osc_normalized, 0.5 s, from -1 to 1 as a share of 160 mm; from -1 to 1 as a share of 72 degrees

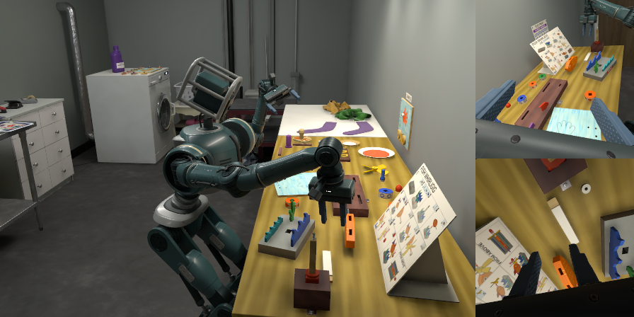R 598 -383 180, 6 19 -98, -100 6 -5, 42. L 253 327 341, 69 -67 -27, -71 -55 -44, 110. Base. Camera 771 -1425 709, -38 87 -32, 92 39 -3

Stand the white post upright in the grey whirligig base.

[0.031, -0.030, -0.266, -0.129, 0.024, 0.178, 0.24, 0.000, 0.000, 0.000, 0.000, 0.000, 0.000, -1.00, 0.000, 0.000, 0.000]
